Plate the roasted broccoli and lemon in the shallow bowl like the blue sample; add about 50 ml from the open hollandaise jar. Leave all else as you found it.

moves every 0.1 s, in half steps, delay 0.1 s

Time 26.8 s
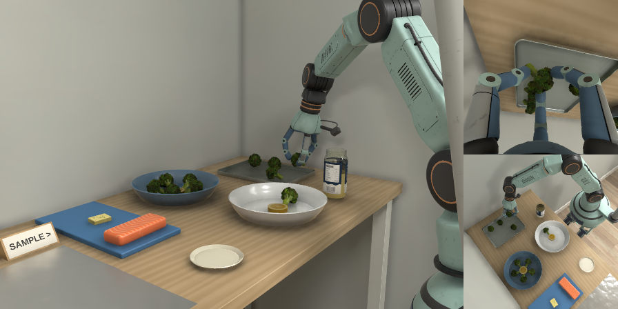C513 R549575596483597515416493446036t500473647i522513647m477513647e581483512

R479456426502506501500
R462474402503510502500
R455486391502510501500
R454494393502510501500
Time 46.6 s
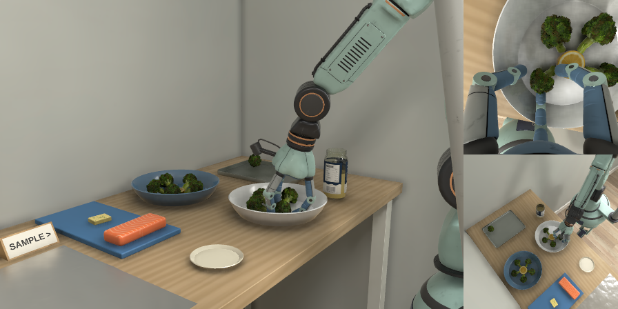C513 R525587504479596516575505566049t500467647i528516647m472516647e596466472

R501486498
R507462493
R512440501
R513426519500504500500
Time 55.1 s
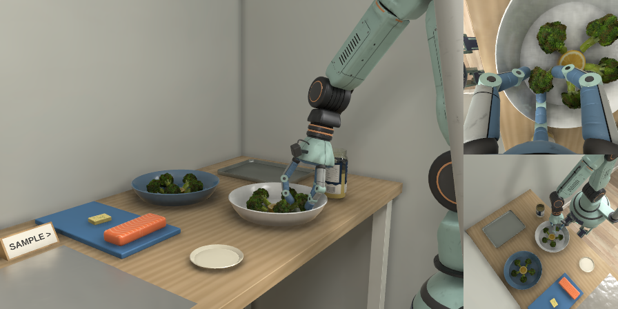C513 R539587513477596487465505593038t500474647i524514647m477514647e592466474

Rt500495500i504503500m495502500
Rt500494500i504503500m496502500
Rt500496500i502501500
hold
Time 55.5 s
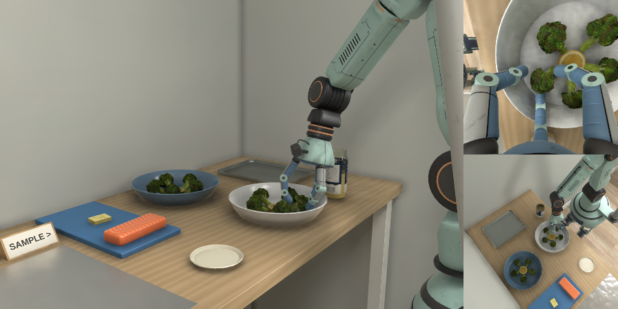C513 R539586513477596487465505593048t500468647i528517647m472516647e592466474

R502496501
R505476503
R510452507500502500500
R516430512500510500500
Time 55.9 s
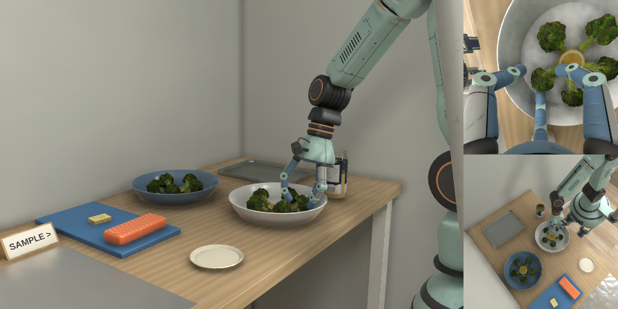C513 R540583513477596487465505594049t500467647i528516647m472516647e595465470

R521420515500520497500
R520426517499536492500
R518442516498550489500
R516454516500558490500
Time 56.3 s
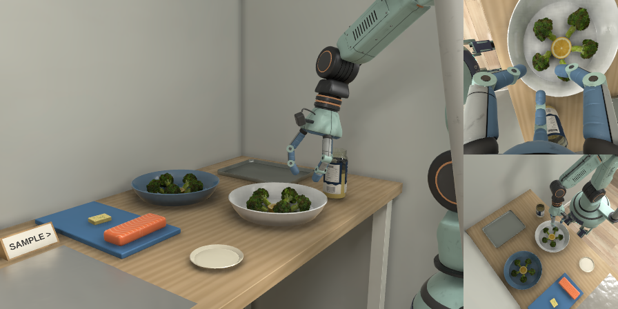C513 R544567517478597491485506599049t500467647i528516647m472516647e602464461

R516462516500560493500
R515468513501560496500
R514470515501560496500
R517474517501560496500
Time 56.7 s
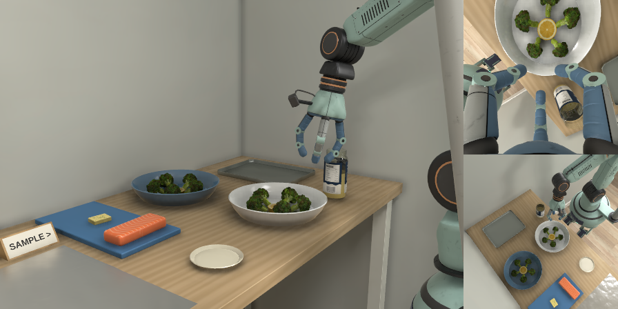C513 R548559520481598501531505595049t500467647i528516647m472516647e607464455

R519478518502560497500
R520482520503558500500
R520484520504558501500
R522488521504560501500
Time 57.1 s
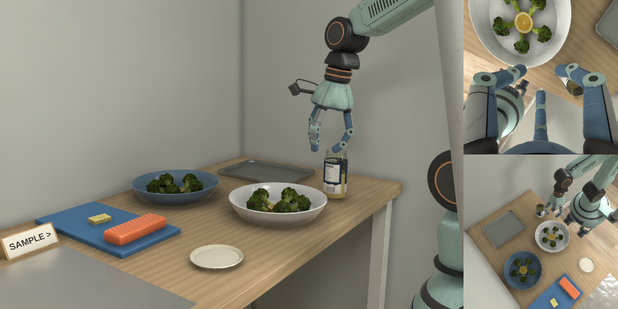C513 R552554525484598511569503572049t500467647i528516647m472516647e609465451

R524492522503560502500
R524494525504560505500
R524494525505560506500
R524496525507558507500
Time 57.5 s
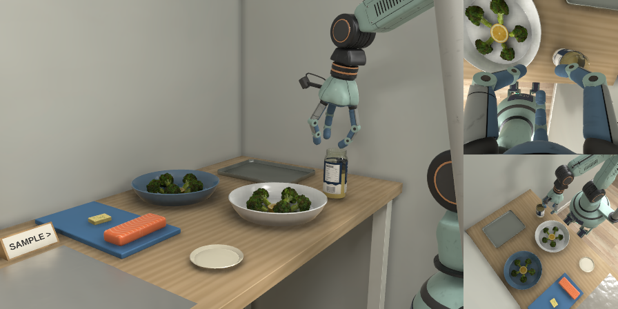C513 R558552530488597520594504534049t500467647i528516647m472516647e610465448

R526500526506558509500
R527502524507556510500
R525502523507552510500
R522500521506546509500
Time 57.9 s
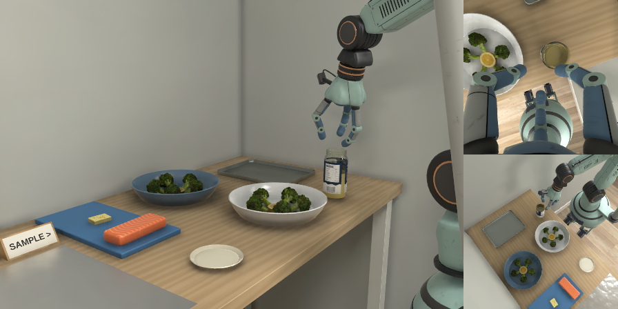C513 R563552535492595529599511492049t500467647i528516647m472516647e609466446

R517502517504536508500
R510502510504520505500
R503500502
hold
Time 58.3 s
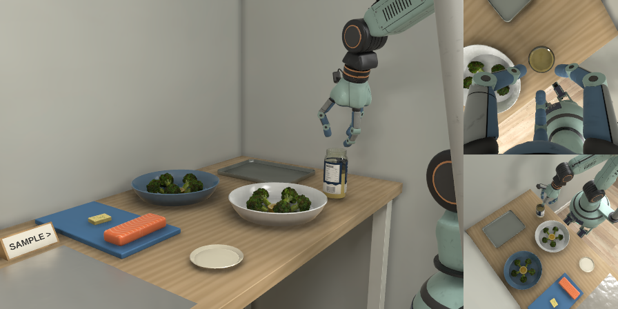C513 R567552539493594534594517471049t500467647i528516647m472516647e609466445

hold
R499504504t500495500i505503500m495503500
R499508509t500486500i512507500m487508500
R498510513
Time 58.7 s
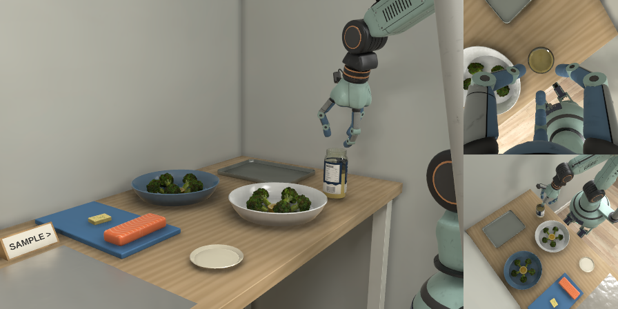C513 R566553539494594534594517471060t500461647i533519647m467519647e608465446

R497512515
R496518516
R496522519i502501500
R497528518
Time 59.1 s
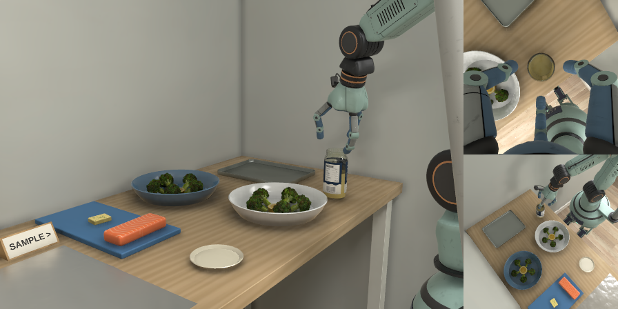C513 R566557543494594534594517471077t500453647i540523647m459524647e605465451

R498532513500498500500
R499540509
R498544506
R500544503
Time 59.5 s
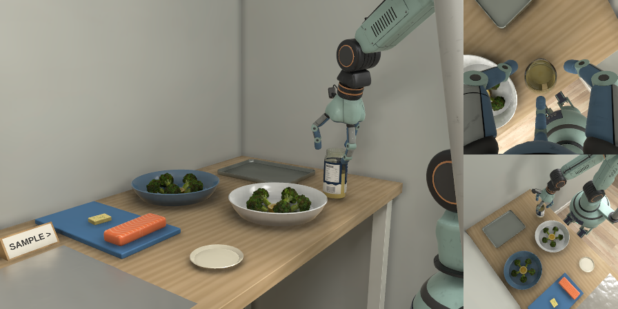C513 R565566546493594533594517472078t500453647i541524647m459524647e602465457

R500542500
R500538500
R500532500
R501520498
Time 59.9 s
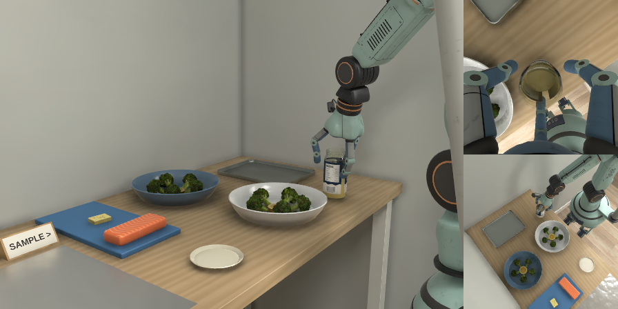C513 R565573546493594533594517472078t500453647i541524647m459524647e599465461

hold
hold
hold
Rt500506500i495497500m505497500
Rt500512500i490494500m510494500
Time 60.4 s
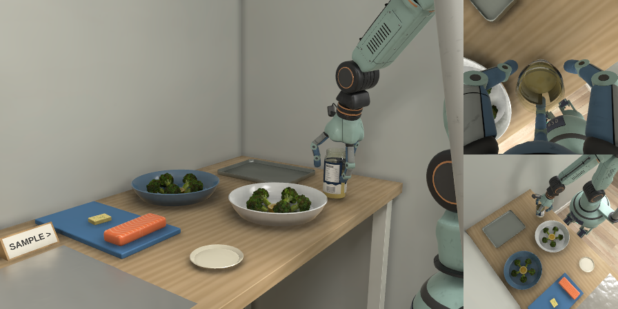C513 R565574546493594534594517472077t500454647i541523647m459524647e599465462

Rt500512500i490494500m510494500
Rt500513500i489494500m511494500
Rt500505498i494497498m507496498
Rt500516494i481489492m521487491
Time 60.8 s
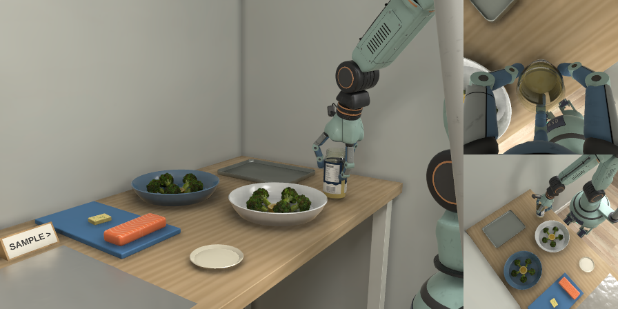C513 R565574546493594534594517472057t500464648i531518647m467520648e599465462

Rt500527488i468481483m533479482
Rt500530487i465480480m536478479
R499496502i466480481
R497484500
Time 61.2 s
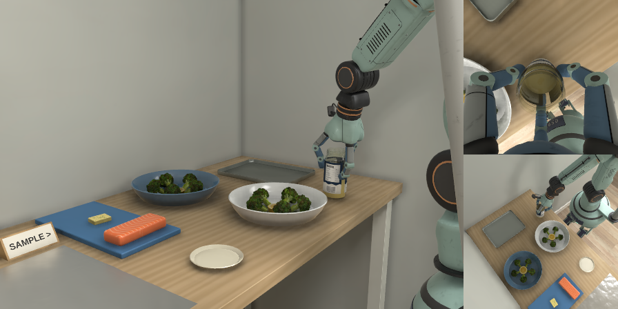C513 R565574546493594533594517472053t500466646i529517646m469519646e599465462

R493468500
R490448497
R484436496
R463432493499492502500
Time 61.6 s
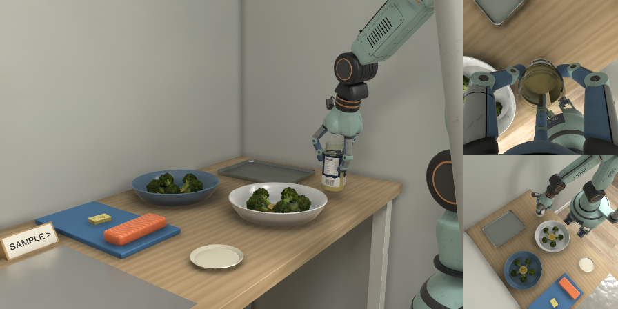C513 R564566545493594534594517472053t500466646i529517646m469519646e602464457

R441438490498482503500
R420460484498474506500
R409482479497468510500t500528488m535477480
R409496479497466515500
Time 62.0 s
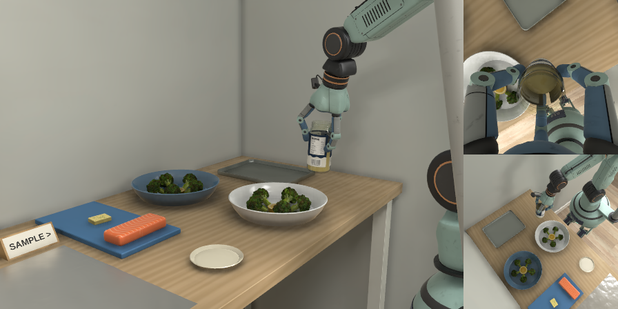C513 R549555543486594531597519486053t500466646i529517646m469519646e604464459

R415500481498470520500
R421500483498472523500
R430502484497474528500
R436504486495476531500
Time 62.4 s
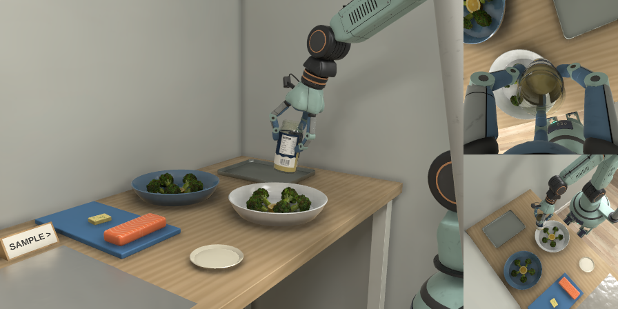C513 R530555539466591524594533508053t500466646i529517646m469519646e601464463

R441506487495480531500
R447506489494482533500m535476479
R455508490492484531500
R467512494491488533500
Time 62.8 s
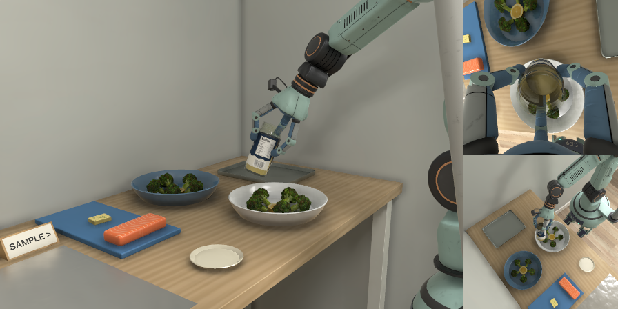C513 R517556535443581513582554520053t500466646i529517646m469519646e597465467

R478514496490492535500
R488516499489496536500
R496516499489500536500
R497516500490500535500
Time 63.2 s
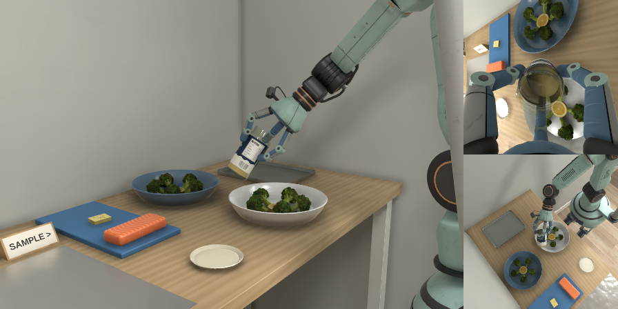C513 R511559534424565504564574519053t500466646i529518646m469519646e593466473

R499514502489500532500
R500512500490500527500
R502510501494500523500
R502506501496500512500
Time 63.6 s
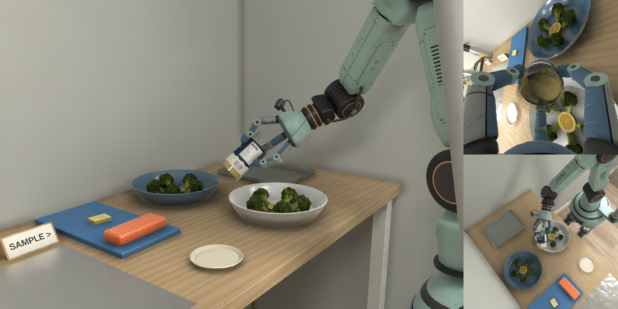C513 R510561534410544499544589514053t500466646i529518646m469519646e588468482

hold
R500500497499500502500
hold
hold
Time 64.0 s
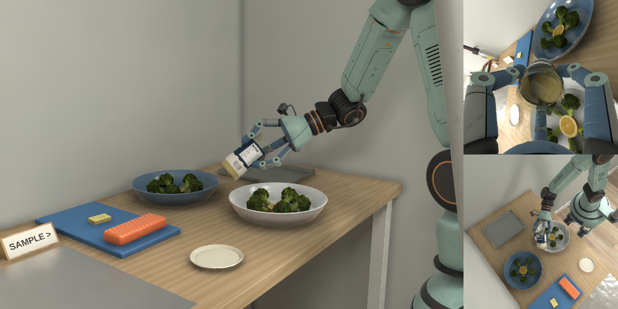C513 R510562534409542499542590513053t500466646i529518646m469519646e588469483

R501506498497500510500
R502512497495500521500
R503516500492500524500
R502516501492500524500
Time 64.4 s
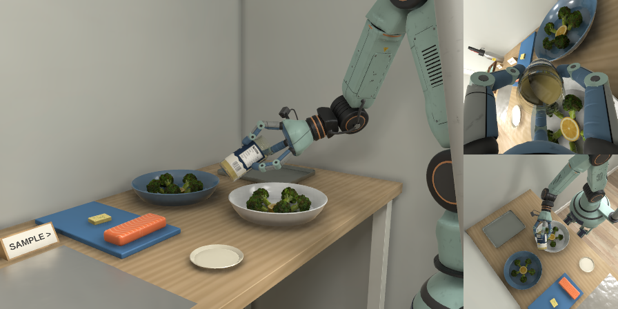C513 R510563533406533498533594510053t500466646i529518646m469519646e585472491

R503514502494502523500
R503514502494502523500t500530487i465479480m538478479
R503512500494500518500
R501508498496500512500
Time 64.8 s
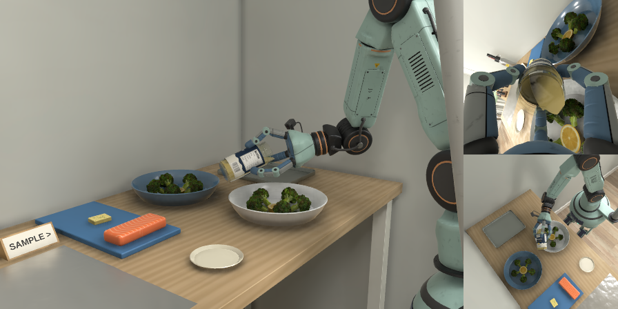C513 R511566534401517498517598506053t500467646i529518646m469519646e580477502

R500504500497500508500
R500504500498500506500
R500504500498500506500
R501504498
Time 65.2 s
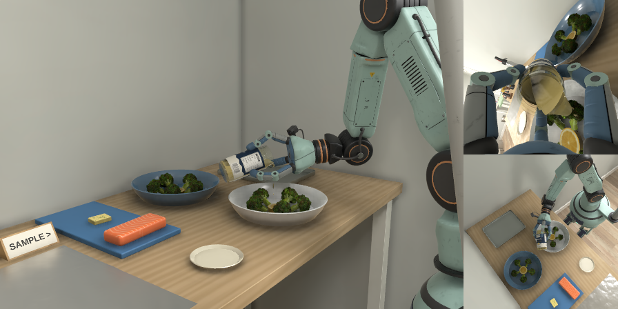C513 R511567534401511498511599504053t500467646i529518646m469520646e579480505

R501502498499498504500
R500502500498500506500
R502502501
R500500500498500503500
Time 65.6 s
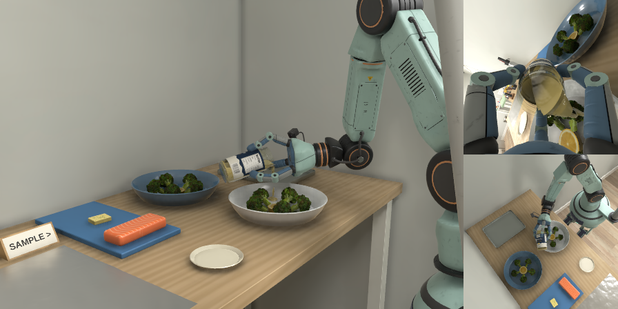C513 R511568534400508497508600503053t500467646i529518646m469520646e578481507

R500498500499500504500
R500498500499500504500
R503498500498500503500
R503498500498500503500
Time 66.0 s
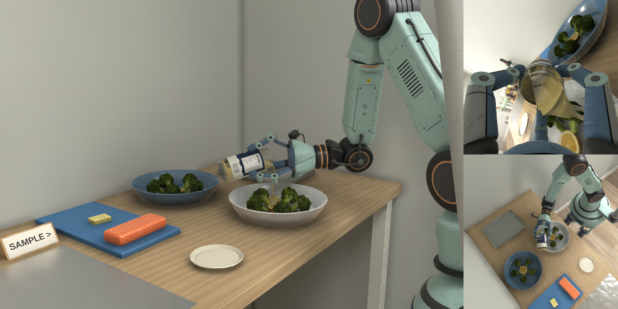C513 R511567534400506497506600502053t500467646i529518646m469520646e578482509

R500498500499500504500
R500498500499500504500
hold
R500498500499500504500
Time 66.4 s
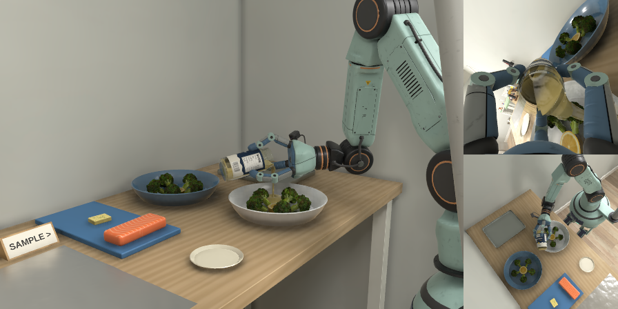C513 R511567534400503497503600501053t500467646i529518646m469520646e577483510

hold
R502500501498500503500
hold
R500498500
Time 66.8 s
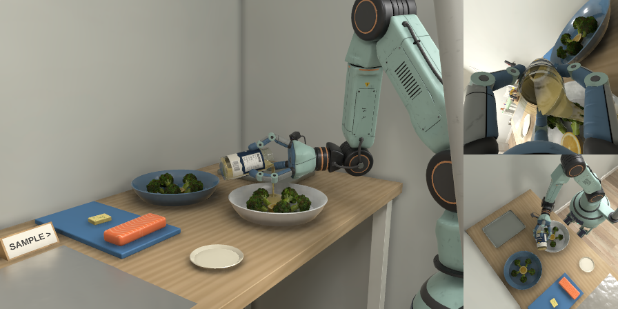C513 R511567534400501497501600500053t500467646i529518646m469520646e577484511

hold
hold
hold
hold
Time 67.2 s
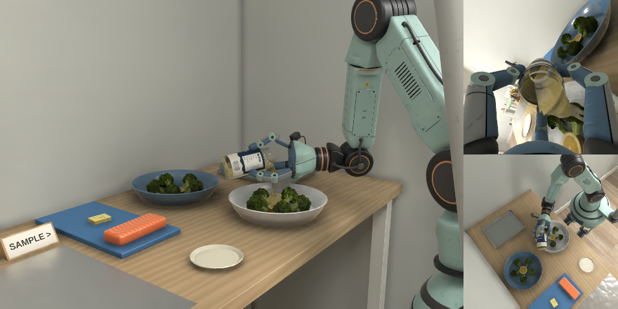C513 R511567534400501497501600500053t500467646i529518646m469520646e577484511

R500498500501500498500
R498496499504500488500
R497494498508500476500
R497486498511498468500
